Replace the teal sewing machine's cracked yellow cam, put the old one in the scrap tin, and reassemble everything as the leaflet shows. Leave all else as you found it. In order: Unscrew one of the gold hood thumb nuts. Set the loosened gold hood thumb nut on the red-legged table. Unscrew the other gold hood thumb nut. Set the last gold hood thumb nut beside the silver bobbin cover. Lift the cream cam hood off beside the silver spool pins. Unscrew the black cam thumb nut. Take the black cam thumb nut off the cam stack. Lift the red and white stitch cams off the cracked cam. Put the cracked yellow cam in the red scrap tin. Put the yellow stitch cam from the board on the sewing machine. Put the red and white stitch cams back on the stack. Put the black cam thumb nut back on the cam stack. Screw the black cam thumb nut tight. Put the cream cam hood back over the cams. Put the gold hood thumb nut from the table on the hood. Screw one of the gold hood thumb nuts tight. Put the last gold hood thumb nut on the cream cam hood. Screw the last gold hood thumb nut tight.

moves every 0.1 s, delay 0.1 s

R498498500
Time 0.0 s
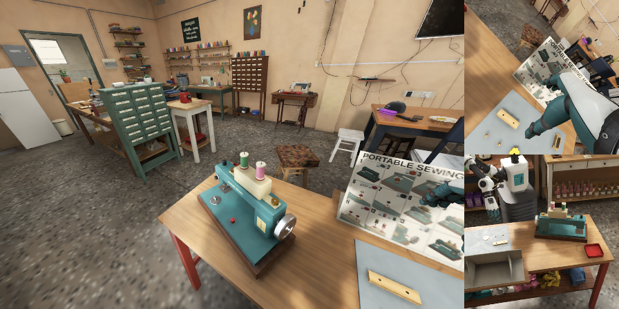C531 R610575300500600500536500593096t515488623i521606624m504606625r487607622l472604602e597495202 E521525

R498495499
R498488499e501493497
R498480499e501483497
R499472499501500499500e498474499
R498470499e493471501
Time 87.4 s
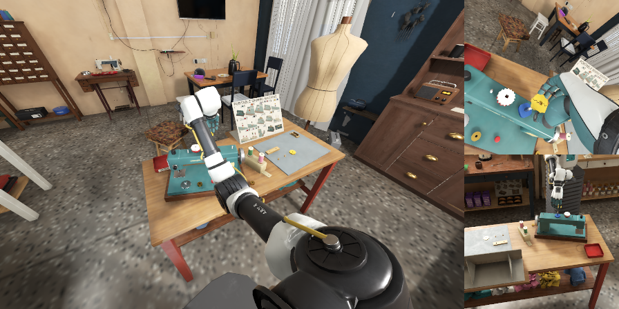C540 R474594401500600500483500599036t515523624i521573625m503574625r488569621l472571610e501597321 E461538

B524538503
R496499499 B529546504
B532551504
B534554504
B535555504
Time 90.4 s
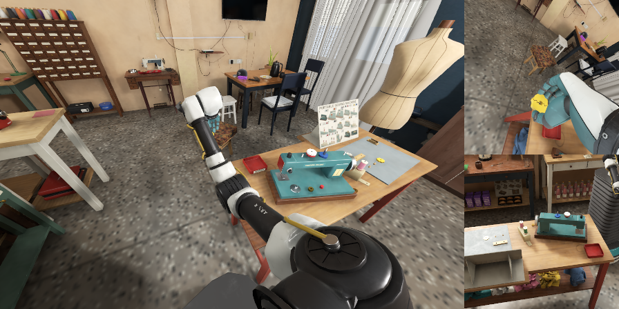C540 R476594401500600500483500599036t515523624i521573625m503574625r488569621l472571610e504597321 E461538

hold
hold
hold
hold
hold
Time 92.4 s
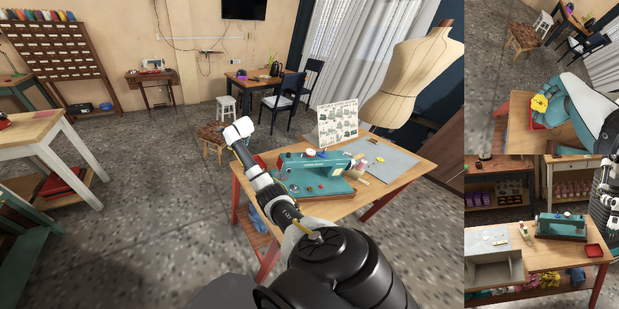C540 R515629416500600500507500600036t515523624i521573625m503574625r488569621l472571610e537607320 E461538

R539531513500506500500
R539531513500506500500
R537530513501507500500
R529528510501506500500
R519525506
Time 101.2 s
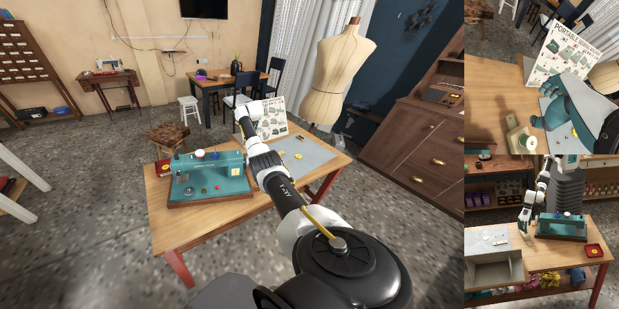C540 R527618438500600500508500600054t515512624i521581625m504582625r488582621l472584610e527583334 E461538

B484455497
B484456498
B484456498
B485457497
B486459497
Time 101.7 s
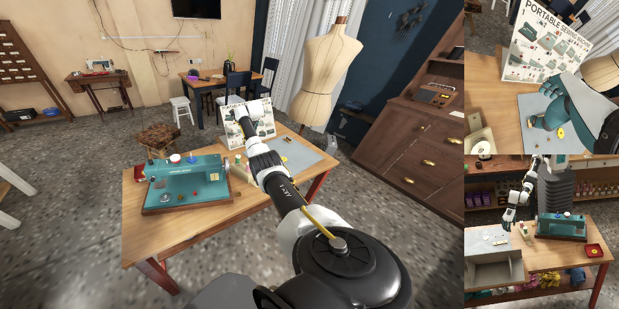C540 R526619438500600500508500600054t515512624i521581625m504582625r488582621l472584610e527583334 E461538

B486460498
B486462498
B487464498
B488466498
B489469498
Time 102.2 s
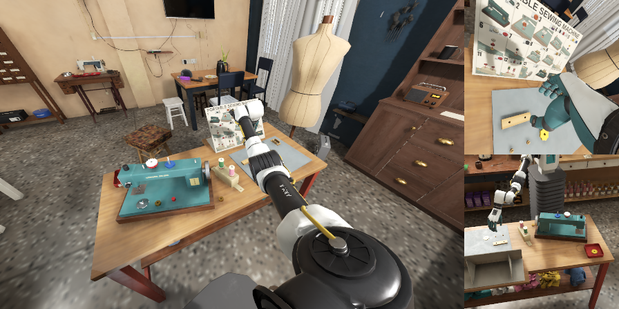C540 R526619438500600500508500600054t515512624i521581625m504582625r488582621l472584610e527583334 E461538

B490472499
B491475499
B492477499
B493481499
B494484499
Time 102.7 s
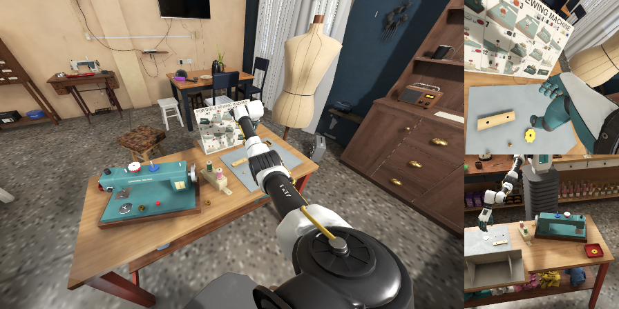C540 R526619438500600499508500600054t515512624i521581625m504582625r488582621l472584610e529583334 E461538

B496488499
B497491499
B498494500
hold
hold
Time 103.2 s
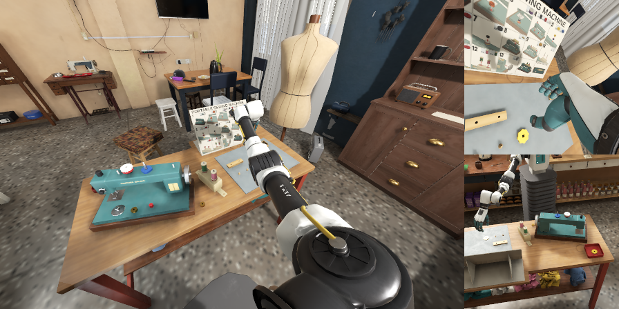C540 R526619438500600499508500600054t515512624i521581625m504582625r488582621l472584610e529583334 E461538

hold
R505508492500497500500
R512519487500495500500
R518530482500493500500
R519534480501491501500
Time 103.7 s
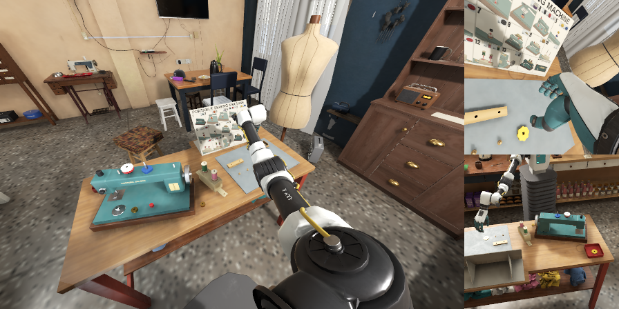C540 R530624435501600500503500600054t515512624i521581625m504582625r488582621l472584610e534588333 E461538

R519537478500490501500
R519537478500490500500
R519535479500490500500
R518535480500491500500
R513530486500493501500
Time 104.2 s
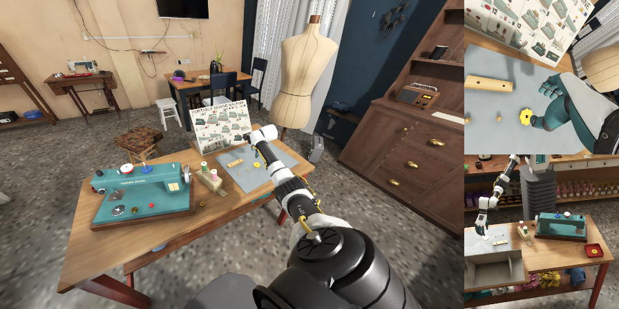C540 R540646425501600500484500599054t515512624i521581625m504582625r488582621l472584610e555602321 E461538

R508524491
R503513495
hold
hold
hold
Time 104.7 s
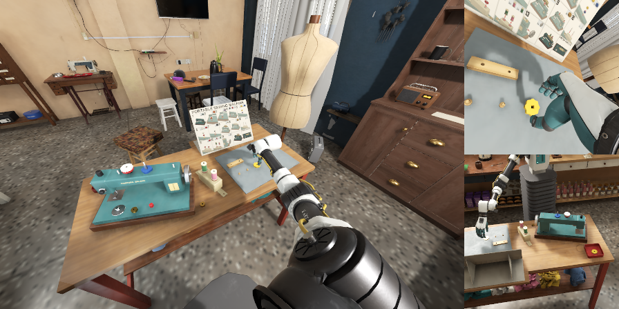C540 R542653423500600500482500598054t515512624i521581625m504582625r488582621l472584610e557604319 E461538

R500505498500492500500
R501512498500484499500
R502515499501481499500
R501514499501484500500
R500513499500490500500
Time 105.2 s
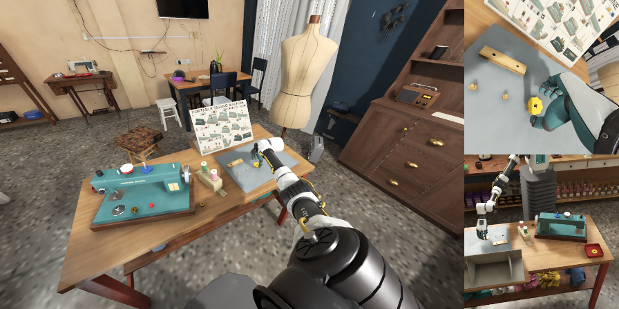C540 R542659423501600500460500591054t515512624i521581625m504582625r488582621l472584610e555602321 E461538

R500512498t500507500i500494500m500494500r500494500l501496499
R499507498t500512500i500488500m500488500r500488500l501490499
R500502497m500488500l500490500
R500500497t500505500i500498500m500499500r500496500l500495500
Rt501511498i500497499m500500499r500499500l500498500
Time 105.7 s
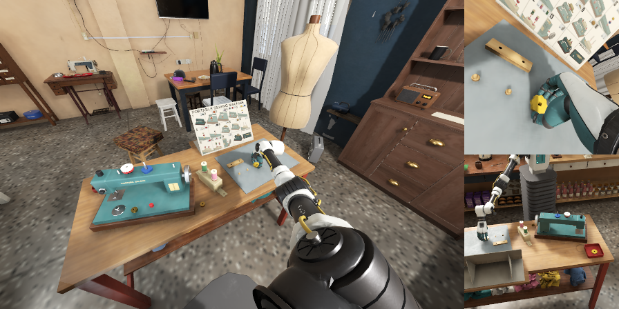C540 R542663423500600500456500590038t515520624i521573625m504573626r488570621l472574609e553601323 E461538

Rt501519495i499493498m500498498
Rt501519495i499491498m500496498
Rt501518496i499488498m500492499r500498500l500498500
Rm501492499
Rl500498500
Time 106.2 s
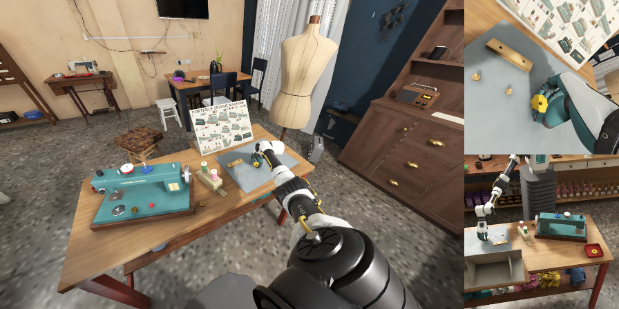C540 R542663423500600500456500590035t515523624i521573625m503574625r488570621l473572609e553601323 E461538

R501499497
R500493497
R500486497
R500479498
R500478498
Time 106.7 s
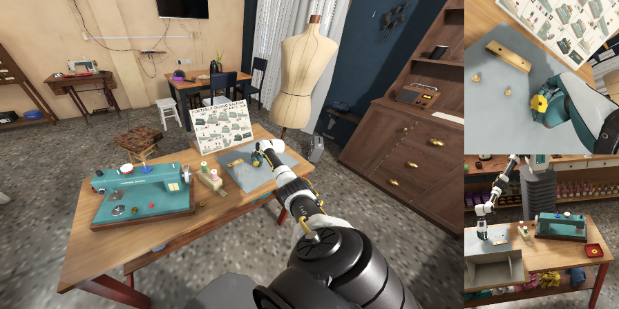C540 R542659422501600500457500590035t515523624i521573625m504574625r488569621l473571609e555601321 E461538

R500484498
R500492498
hold
hold
R492488495500501500500
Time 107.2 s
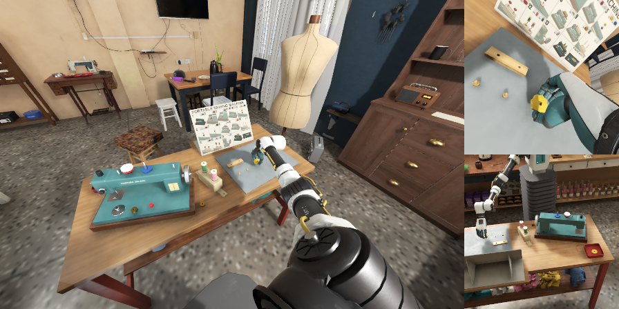C540 R542655423501600500457500590035t515523624i521573625m504574625r488569621l473571609e557600321 E461538

R482477492500502500500
R473465489501503500500
R467459488500504500500
R464455487500504501500
R464455487500504501500
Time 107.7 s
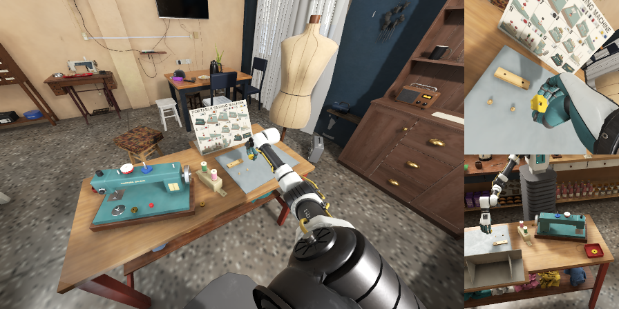C540 R529639418500600500462500592035t515523624i521573625m504574625r488569621l473571609e558603319 E461538

R464455487500505500500
R464455488499505500500
R464455487499504500500
R464455487500504500500
R464455487500504500500
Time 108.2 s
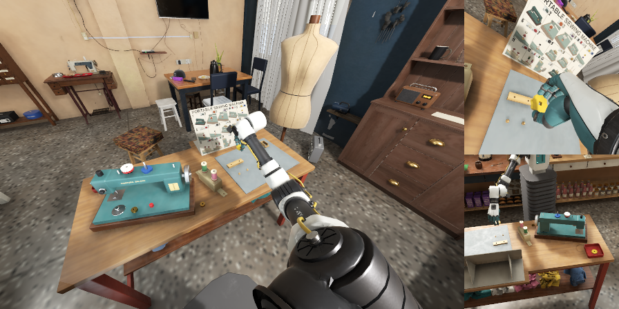C540 R513619413500600500469500595035t515523624i521573625m504574625r488569621l473571609e550603321 E461538

R466457488500504500500
R473465490500503500500
R482476492500502500500
R491487495
R497494498
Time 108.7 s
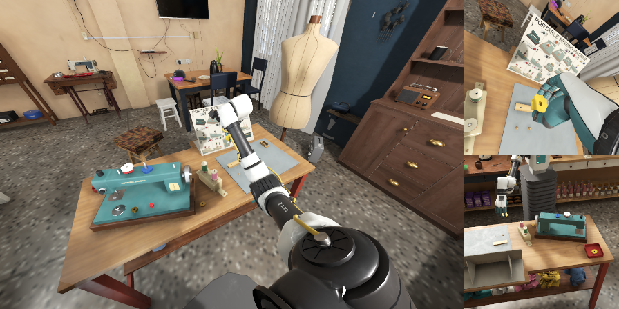C540 R499603408500600500474500597035t515523624i521573625m504574625r488569621l473571609e532601325 E461538

hold
hold
hold
B500503500
B502511500
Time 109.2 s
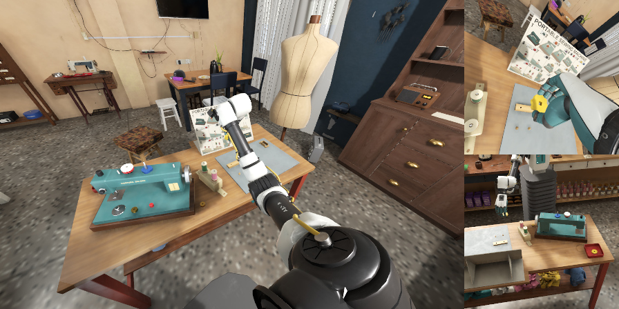C540 R499602409500600500474500597035t515523624i521573625m504574625r488569621l473571609e530601325 E461538

R499498497500500500500 B504523501
R496497496 B506536501
B507547502
B509554502
B510560502
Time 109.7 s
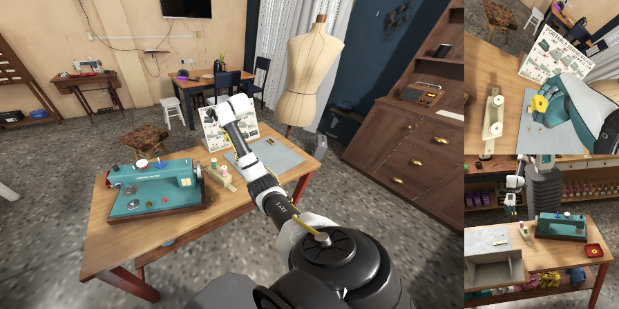C540 R498602408500600500474500597035t515523624i521573625m504574625r488569621l473571609e529601325 E461538

B510564502
B510564503
B510561503
Rt502519496m500493498 B509556502
B507549501
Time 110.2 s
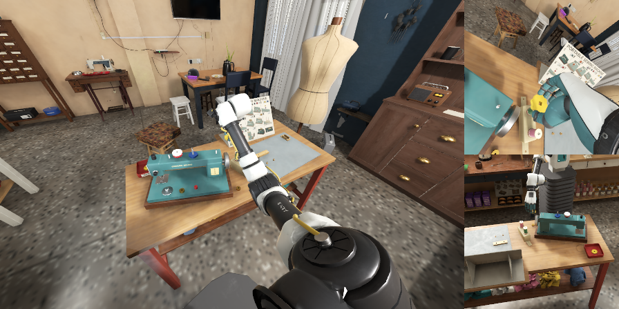C540 R499602409500600500474500597035t515523624i521573625m504574625r488569621l473571609e534601327 E461538

B506539501
B504528501
B503516501
hold
hold
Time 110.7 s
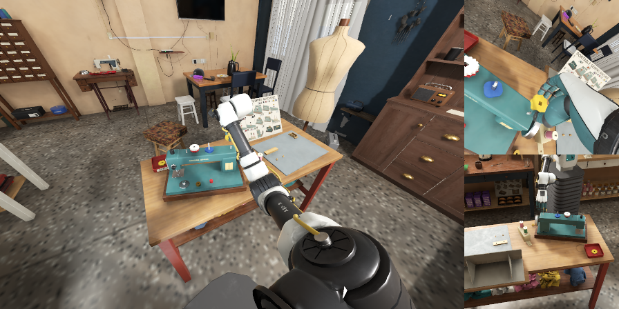C540 R500602409500600500474500597035t515523624i521573625m504574625r488569621l473571609e533601326 E461538

hold
hold
hold
hold
hold
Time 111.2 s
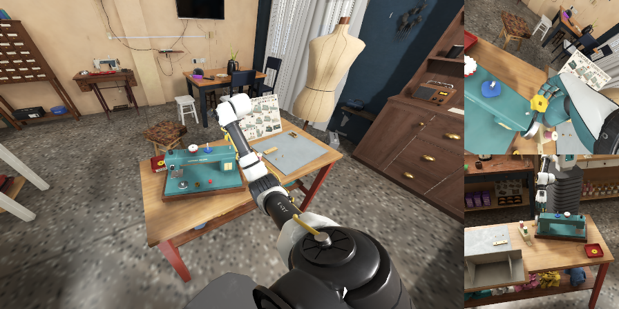C540 R499602408500600500474500597035t515523624i521573625m504574625r488569621l473571609e531601325 E461538

hold
hold
hold
R487496494500503500500
R474494490500506500500
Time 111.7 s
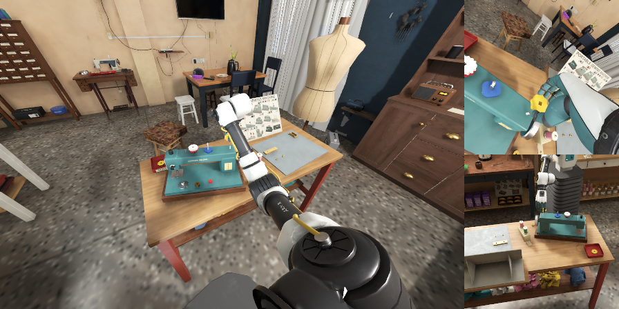C540 R499602408500600500475500597035t515523624i521573625m504574625r488569621l473571609e531601325 E461538

R462493486500509500500
R457493485500510499500
R458493485500510499500
R462494486500509500500
R474499490500507500500
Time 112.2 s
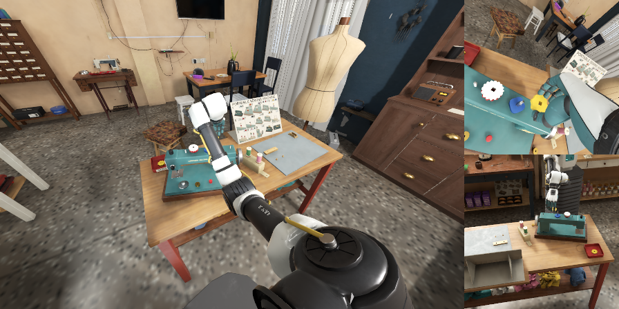C540 R480600402500600500490500600035t515523624i521573625m504574625r488569621l473571609e510600321 E461538

R485505493500504500500
R494504497
R498501498
hold
hold
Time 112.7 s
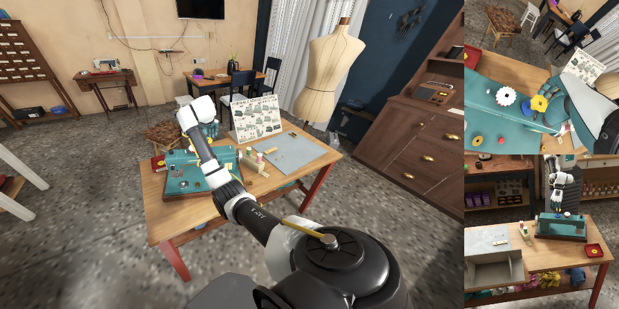C540 R474602400500600500495500600035t515523624i521573625m504574625r488569621l473571609e502600318 E461538

hold
R500501498
R500504498501499499500
R500505498
R499505498t501518495
R500505499
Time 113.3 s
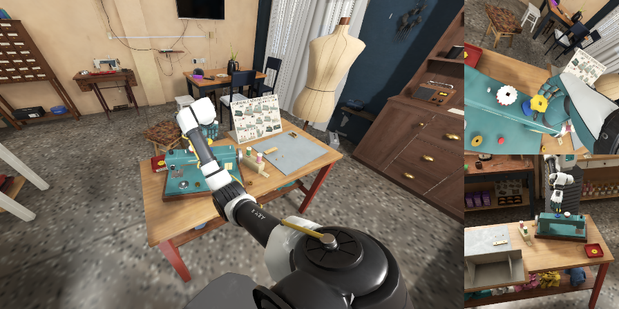C540 R474604400501600500494500600035t515523624i521573625m504574625r488569621l473571609e502602317 E461538

R500505499
hold
hold
hold
R500501498
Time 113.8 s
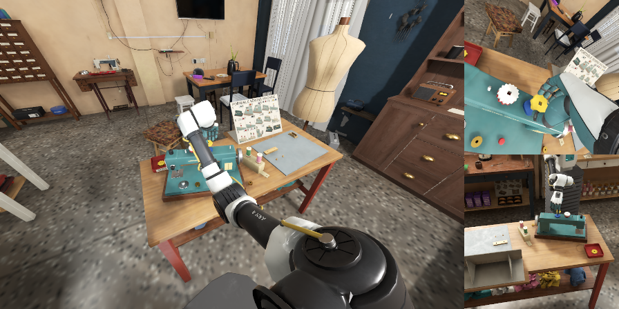C540 R474606400501600500494500600035t515523624i521573625m504574625r488569621l473571609e503603316 E461538

R500505498
R500506498500498500500
R500505499500497500500
R500503499500501500500
R500502499500507500500
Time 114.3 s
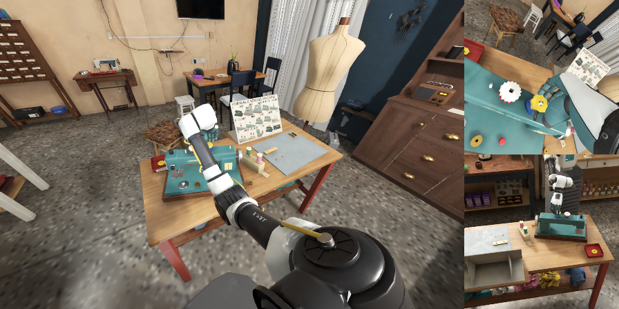C540 R474609400501600500493500600035t515523624i521573625m504574625r488569621l473571609e504604316 E461538

R500505499
R500508499500501500500
R500510498500497500500
R500509498500497500500
R500505498t500519495i500489498
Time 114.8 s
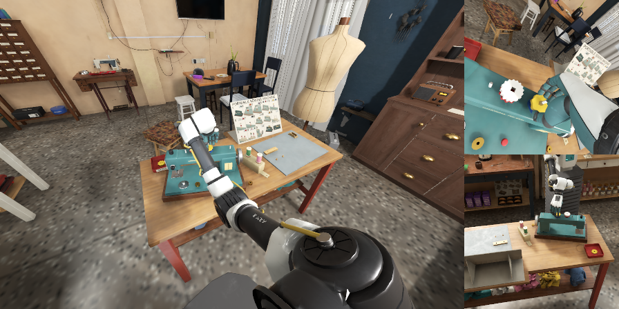C540 R474614400501600500495500600035t515523624i521573625m504574625r488569621l473571609e504606314 E461538

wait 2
R500500499t500514497i499492499m501495499
Rt500505499i500497499m500498499
Rt500499500i500501500m500501500r500501500l500501500
Rt500497500i500503500m500503500r500504500l500504500
Rt500495500i500505500m500505500r500506500l500506500
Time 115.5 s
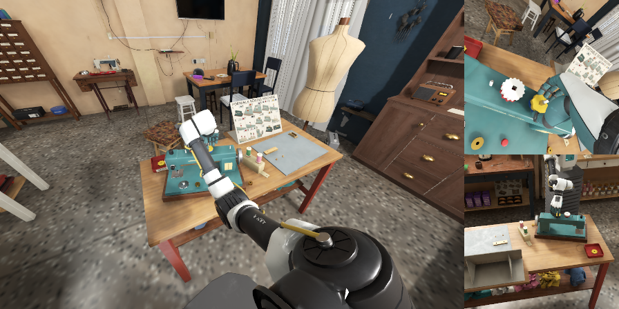C540 R474614400501600500495500600039t515521624i522575625m504576625r488570621l473572609e505606314 E461538

hold
Rt500496500i500502500m500501500r500506500l500506500
hold
R500494498
R499479498
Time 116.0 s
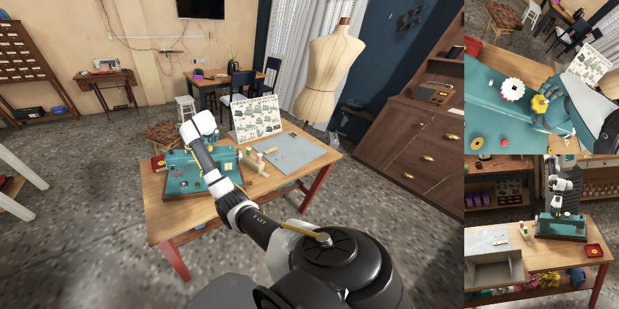C540 R474614400501600500495500600047t515516624i522578625m504578625r488578621l472580609e505606314 E461538

R495464498501499500500t500496500i500503500m500503500r500504500l500504500
R477464495501495500500
R460475492500492500500
R457491491500492500500
R467501493500493500500
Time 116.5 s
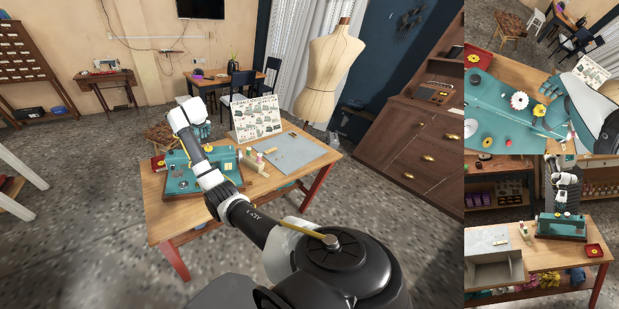C540 R461602398501600500486500599053t514512624i522581625m504581625r488582621l472584609e494598315 E461538

R483504496
R495500498
hold
hold
R499499498
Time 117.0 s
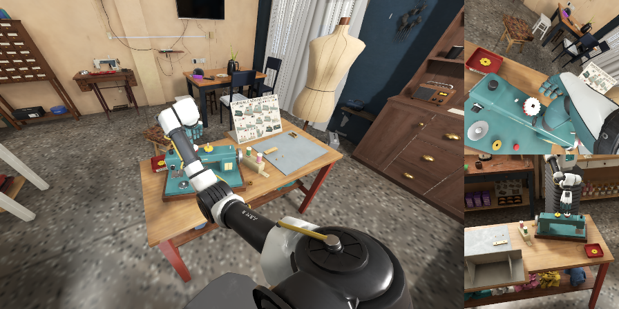C540 R457603397501600500483500599054t514512624i522581625m504581625r488582621l472584609e492597314 E461538

hold
hold
R499499498
hold
hold
hold
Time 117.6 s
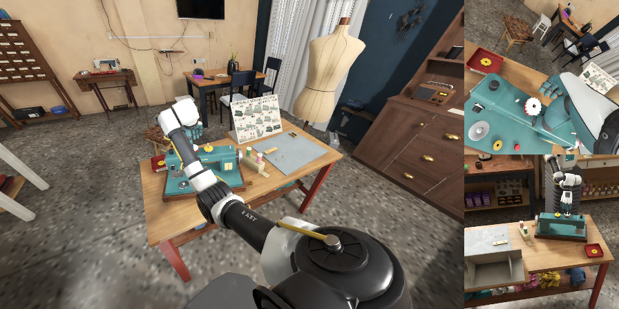C540 R456603397501600500483500599054t514512624i522581625m504581625r488582621l472584609e492597313 E461538

R500507499
R501515498
R501517498
R500512499
R500510499
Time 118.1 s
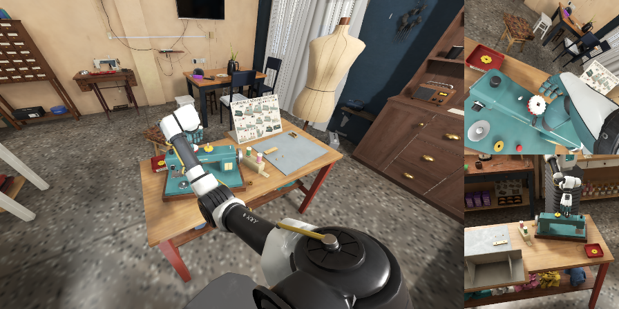C540 R457609397500600500483500599054t514512624i522581625m504581625r488582621l472584609e493600312 E461538

R500509498t501507500i499494500m500494500r500494500l500494500
R500505498t501512500i499488500m500488500r500488500l500488500
R500502498t500504500i500495500m500495500r500494500l500494500
Rt500506500i500498500r500495500l500495500
Rt501514497i500495499m500499499r500498500l500498500
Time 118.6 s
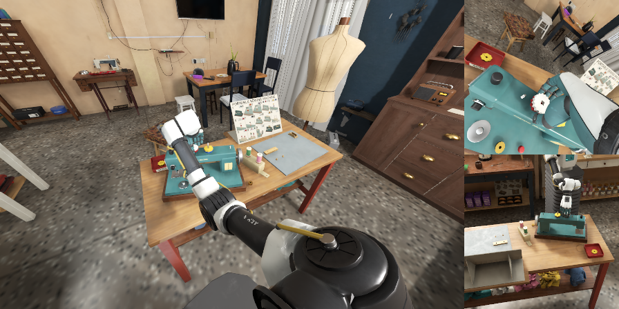C540 R457613397500600500483500599040t515519624i521574625m504574625r488573621l472575609e494602311 E461538

Rt502522495i500490498m501496499
Ri500489497m501495498
Ri499487497m500492498r500497500l500498500
R499497499
R499491499t501519496i499487498l500498500
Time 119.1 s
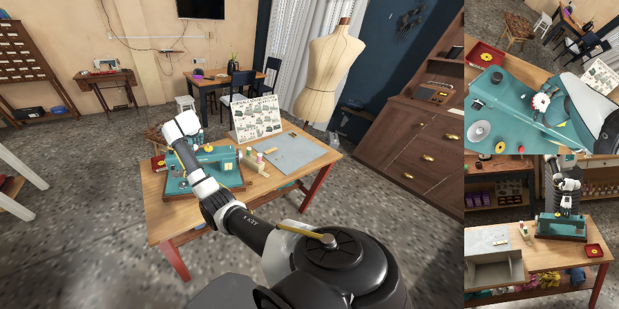C540 R457613397501600500483500599035t516523624i521574625m504574625r488569621l472571609e494602311 E461538

R500485498t501519495
R500480498
R500479498
R500485499
hold
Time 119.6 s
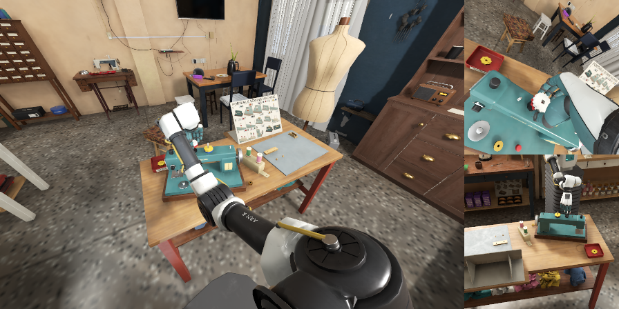C540 R457606397500600500483500599035t515523624i521574625m503574625r488568621l472571609e492599313 E461538

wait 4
R500497498
hold
R500497498
hold
hold
hold
